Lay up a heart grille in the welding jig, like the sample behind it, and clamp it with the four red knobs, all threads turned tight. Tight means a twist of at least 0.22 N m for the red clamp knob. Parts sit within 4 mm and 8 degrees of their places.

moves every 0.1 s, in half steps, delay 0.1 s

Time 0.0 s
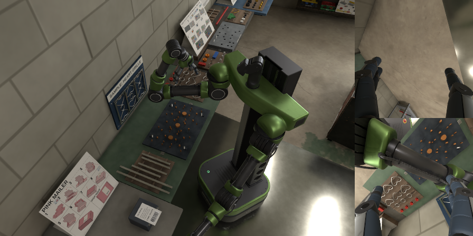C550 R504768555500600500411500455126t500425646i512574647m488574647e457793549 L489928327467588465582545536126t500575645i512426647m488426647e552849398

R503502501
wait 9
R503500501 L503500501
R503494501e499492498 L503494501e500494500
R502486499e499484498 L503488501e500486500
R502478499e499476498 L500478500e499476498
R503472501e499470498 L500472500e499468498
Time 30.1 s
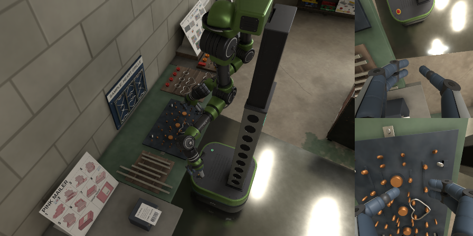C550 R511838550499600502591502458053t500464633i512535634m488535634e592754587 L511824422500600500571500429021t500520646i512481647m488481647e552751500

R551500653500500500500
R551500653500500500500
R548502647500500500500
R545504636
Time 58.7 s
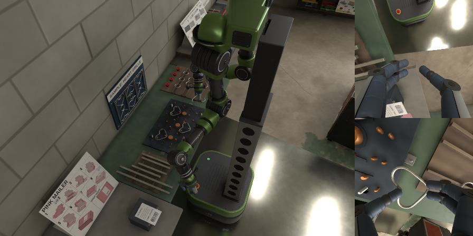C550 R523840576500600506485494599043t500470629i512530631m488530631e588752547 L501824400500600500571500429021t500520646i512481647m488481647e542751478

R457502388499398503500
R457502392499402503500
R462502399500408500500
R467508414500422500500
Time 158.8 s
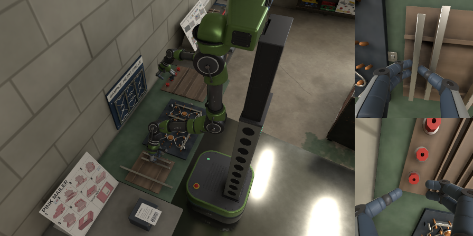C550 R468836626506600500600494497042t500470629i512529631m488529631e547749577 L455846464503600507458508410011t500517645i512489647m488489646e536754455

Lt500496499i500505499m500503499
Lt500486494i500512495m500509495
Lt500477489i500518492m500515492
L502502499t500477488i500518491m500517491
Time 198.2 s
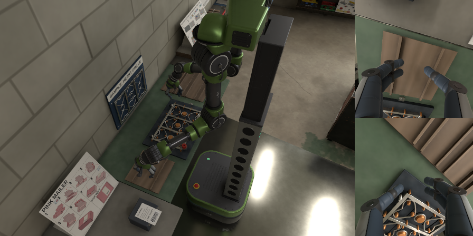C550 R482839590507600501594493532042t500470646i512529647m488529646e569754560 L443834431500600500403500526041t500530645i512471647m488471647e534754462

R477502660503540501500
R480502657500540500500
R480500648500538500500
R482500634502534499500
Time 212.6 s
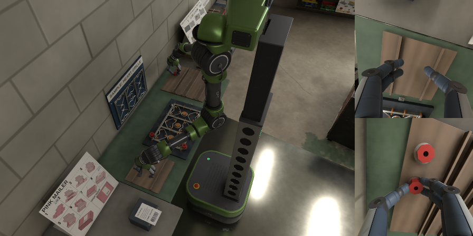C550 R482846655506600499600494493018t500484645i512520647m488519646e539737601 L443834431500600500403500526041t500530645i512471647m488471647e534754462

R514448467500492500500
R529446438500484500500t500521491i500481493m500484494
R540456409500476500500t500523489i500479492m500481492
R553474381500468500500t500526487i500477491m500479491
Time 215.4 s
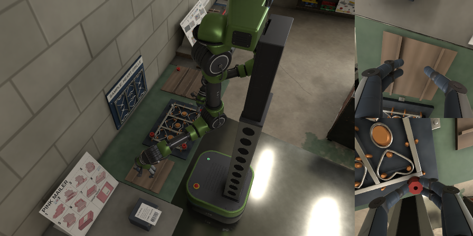C550 R528838547503600505557494582018t500484645i512519647m488519646e614745557 L443834431500600500403500526041t500530645i512471647m488471647e534754462

R499512498502500504500
R500514500
R502516499
R500516500
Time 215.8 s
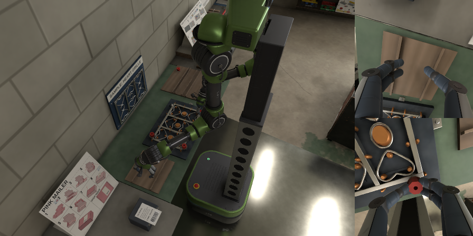C550 R528840547501600506558495582018t500484645i512519647m488519646e614745558 L443834431500600500403500526041t500530645i512471647m488471647e534754462

R500514500
R500510500
Rt500520491i500482492m500483493
Ri500481492
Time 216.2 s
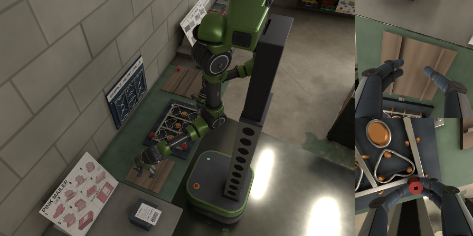C550 R528842547501600506558495581018t500484645i512519647m488519646e613745558 L443834431500600500403500526041t500530645i512471647m488471647e534754462

Rt500522490i500479491m500481492
Rt500525488i500477490m500479491
Rt500520491i500481493m500483493 L500500500
Rt500507497i500493498m500494498 L502496499
R500500500t500499500i500501500m500501500 L502488499
Rt500498500i500502500m500502500 L502474499
R500498500t500497500i500503500m500503500 L502460499
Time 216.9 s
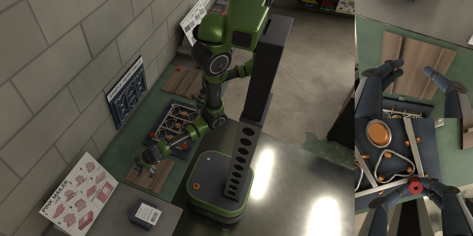C550 R528842547501600506558495581020t500483645i512520647m488520646e613745558 L443833431500600500403500526041t500530645i512471647m488471647e535754463

R500490500t500496500i500504500m500504500 L502450499
R499480503500498500500t500494500m500504500 L502450499
R496462515500488500500t500490500i500508499m500510500 L500460500
R493444532500474500500i500505499m500507500 L500472500
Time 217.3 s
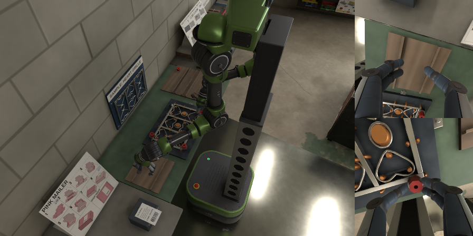C550 R528840547501600506557495582028t500479645i512524647m488524646e614745558 L443825431499600500403499526041t500530645i512471647m488471647e537753464

R483430559500450500500t500494500i500503500m500503500
R475426584502428499500
R466434613502406499500
R462450632502392499500
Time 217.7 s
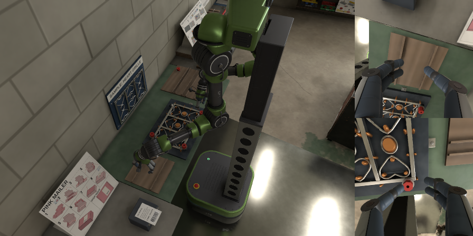C550 R525829555499600506535495594042t500471645i512529647m488530646e611745548 L444822431500600500403500526041t500530645i512471647m488471647e537753464

R461470644510384507500
R461486646520382515500
R462496643530380517500
R463502640535380515500
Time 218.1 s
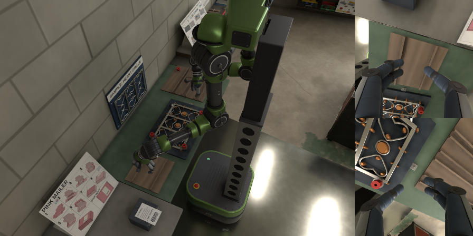C550 R518822579489599508470489595042t500470645i512529647m488529646e591752546 L443822431500600500403500526041t500530645i512471647m488471647e537753464

R461502639536382501500
R458502643530382488500
R454502644516382473500
R453502647500380462500
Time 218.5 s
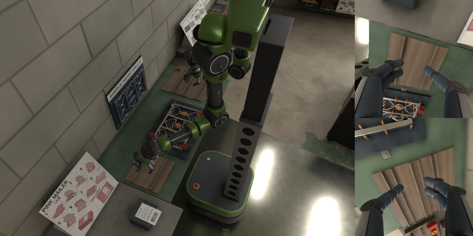C550 R511822604476596514417472549042t500470645i512529647m488529646e578754554 L443822431500600500403500526041t500530645i512471647m488471647e537753464

R453500647493380461500
R453500647492380468500
R457500645498380481500
R459500645500378491500
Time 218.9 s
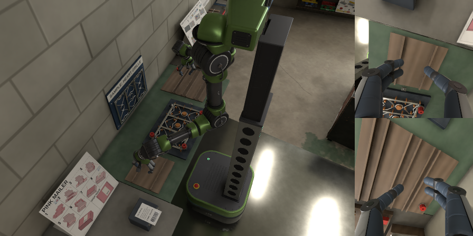C550 R503822629490600499402490481042t500470645i512529647m488529646e557752571 L443822431500600500403500526041t500530645i512471647m488471647e537753464

R458500643504378498500
R457500641504380500500
R460500628505392502500
R465500611505406502500
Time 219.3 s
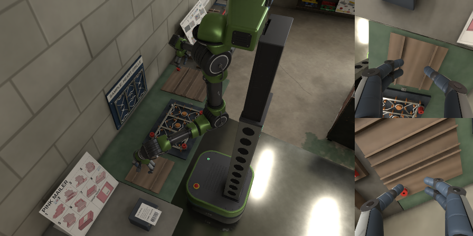C550 R496822653497600493438493422042t500470645i512529647m488529646e547747584 L443822431500600500403500526041t500530645i512471647m488471647e537753464

R476500582505430502500
R483500554503454503500
R491500528503474503500
hold
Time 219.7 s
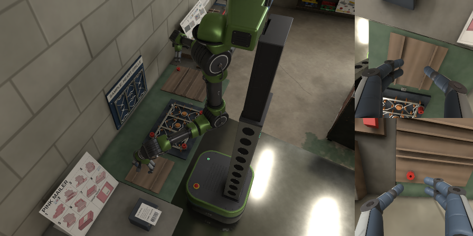C550 R492822669500600493480493402042t500470645i512529647m488529646e543743593 L443822431500600500403500526041t500530645i512471647m488471647e537753464

R499502503
hold
hold
hold
R501512497e498510501 L502512499e500510500
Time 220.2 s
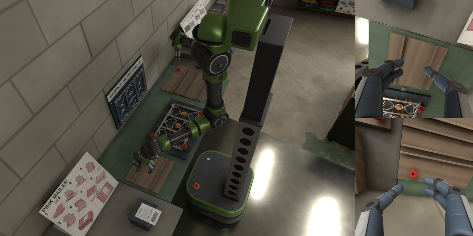C550 R491822671499600494485494401042t500470645i512529647m488529646e543742593 L443822431500600500403500526041t500530645i512471647m488471647e537753464

R502528499e498526501 L502528499e500526500
R502546499e498540501 L502546499e500542500
R500558500e497546503 L500558500e500550500
R500560500e497548503 L500560500e500550500
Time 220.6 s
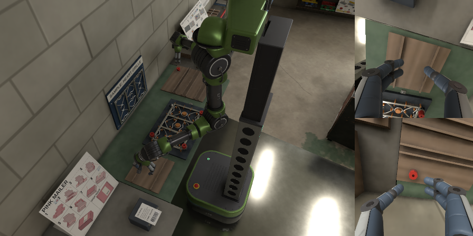C550 R491827671499600494485494401042t500470645i512529647m488529646e543746594 L443827431500600500403500526041t500530645i512471647m488471647e537757464

R500556500500500500500e496548502 L502556499e500550500
R502544499e501552497 L501544497e503550501
R502526499e503542497 L501528497e503540501
hold
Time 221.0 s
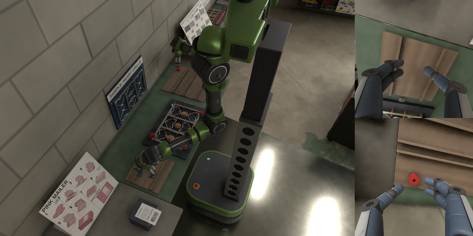C550 R491836671499600494485494401042t500470645i512529647m488529646e542754594 L443836431500600500403500526041t500530645i512471647m488471647e537766464

hold
L502502499
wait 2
R498514496
R496526495
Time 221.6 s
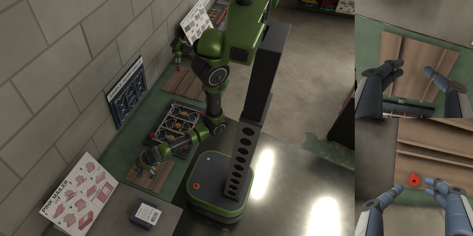C550 R491837671499600494485494401042t500470645i512529647m488529646e543757594 L443837431500600500403500526041t500530645i512471647m488471647e537768464

R496524495
hold
hold
R502502499
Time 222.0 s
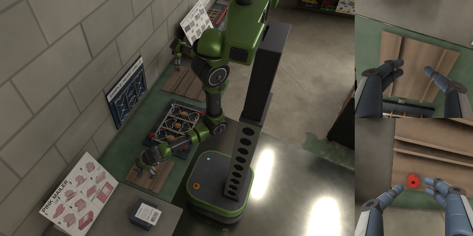C550 R490840671499600494485494401042t500470645i512529647m488529646e541756594 L443837431500600500403500526041t500530645i512471647m488471647e537768464

hold
R502502499500498500500
R502502499500492500500
R502502499500484500500
R503508501500484500500
R503516501500486500500
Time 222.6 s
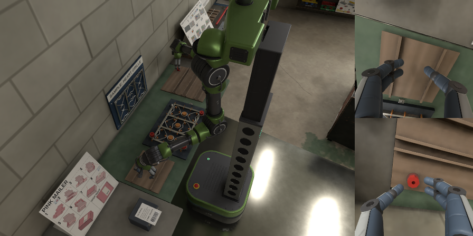C550 R490840670499600494489494401042t500470645i512529647m488529646e542757594 L443837431500600500403500526041t500530645i512471647m488471647e537768464

R502524499
R500526500
R500524500
R500520500t500504500i500495500m500496500
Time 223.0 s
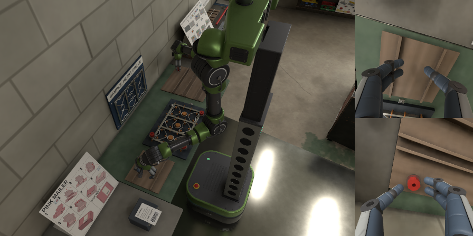C550 R490844671500600494495494400042t500470645i512529647m488529646e542756595 L443837431500600500403500526041t500530645i512471647m488471647e537768464

R502516499m500495500
R502510499t500504500i500494500
Rt500504500i500494500m500495500
Rt500504500i500494500m500495500
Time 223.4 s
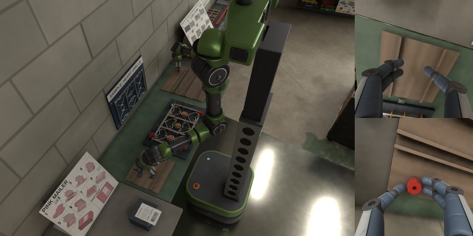C550 R490846671500600494495494400034t500474645i512524647m488525646e540755596 L443837431500600500403500526041t500530645i512471647m488471647e537768464

Rt500504500i500494500m500495500
Rt500504500i500494500m500495500
Rt500504500i500494499m500495500
Rt500501500i500499499m500495500
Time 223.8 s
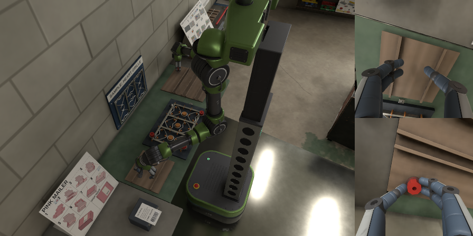C550 R490847671500600494495494400024t500478645i512518647m488520646e540755596 L443837431500600500403500526041t500530645i512471647m488471647e537768464

Ri500498499m500499500
Rt500511496i500490497m500492497
Rt500522491i500482494m500485494
hold
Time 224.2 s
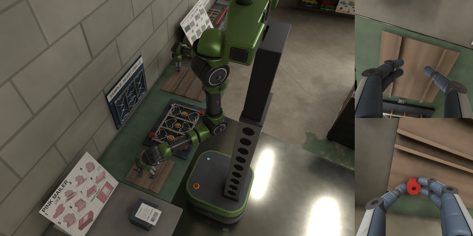C550 R490847671500600494495494400021t500479645i512516646m488518647e540755596 L443837431500600500403500526041t500530645i512471647m488471647e537768464

hold
R501494497i500483493m500485494
R500482496501498502500
R500462485501494502500
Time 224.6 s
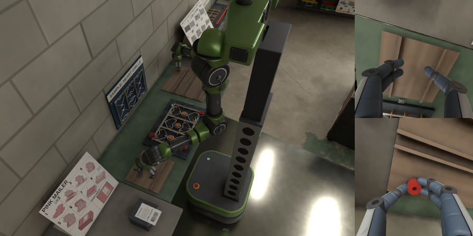C550 R490846671500600494495494400018t500481644i512516647m488517646e541755596 L443837431500600500403500526041t500530645i512471647m488471647e537768464

R497448469500488500500
R494446439500476500500
R491456409500466500500t500521490i500481492m500483493
R488474378500454500500t500524489i500479491m500480492
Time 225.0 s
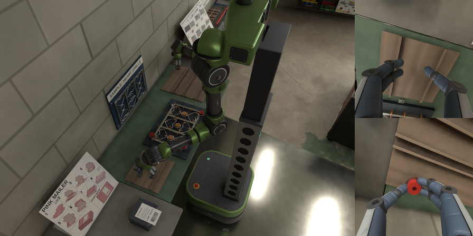C550 R489839666500600494502494400018t500481644i512515647m488517646e545760589 L443837431500600500403500526041t500530645i512471647m488471647e537768464

R483488358500446500500t500526487i500477490m500478491
R482496345500440500500i500477489
R480500342500442500500
R482502341498446501500
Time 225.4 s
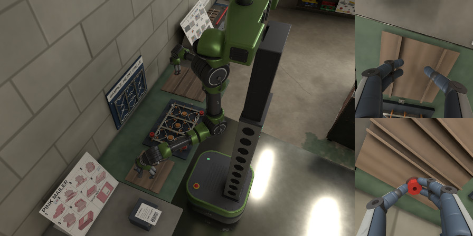C550 R486835643502600495532495405017t500482644i512515647m488517646e556767573 L443837431500600500403500526041t500530645i512471647m488471647e537768464

R482502341498452501500
R483502343498448501500
R480502342498442501500
R480504342498436501500
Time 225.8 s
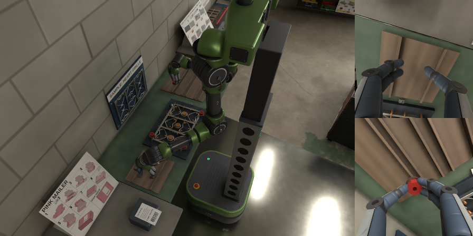C550 R483835615503600496560495420017t500482644i512515646m488517646e567769561 L443837431500600500403500526041t500530645i512471647m488471647e537768464

R480504342498434501500
R482504350497434499500
R484504364497438499500
R487508391498450501500
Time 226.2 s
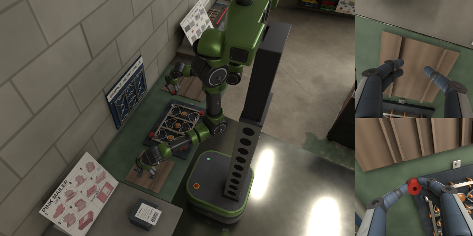C550 R480835588505600498586495449017t500482644i512515646m488517646e575769557 L443837431500600500403500526041t500530645i512471647m488471647e537768464

R489512419498464501500
R493518451498478501500
R495520476
R498516492
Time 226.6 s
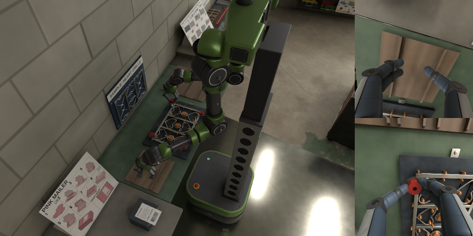C550 R478836572506600499596494473017t500482644i512515646m488517646e577769558 L443837431500600500403500526041t500530645i512471647m488471647e537768464

hold
hold
hold
R501504502501500497500
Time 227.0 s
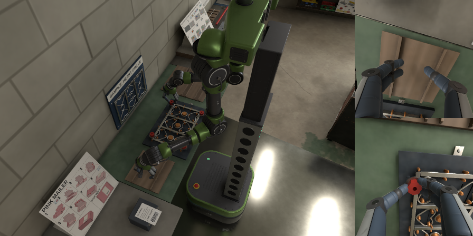C550 R477838571506600499596494474017t500482644i512515646m488517646e576769558 L443837431500600500403500526041t500530645i512471647m488471647e537768464

R499506503502502495500
R499510503
R499512503501502497500
R501516502
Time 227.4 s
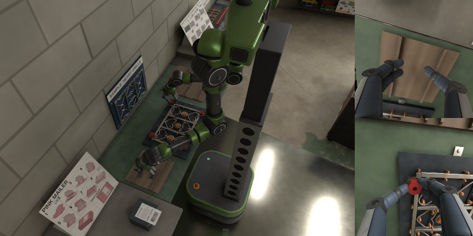C550 R477839572508600500596492473017t500482644i512515646m488517646e575769558 L443837431500600500403500526041t500530645i512471647m488471647e537768464

R502516499
R502516499
R500514500
R500510500
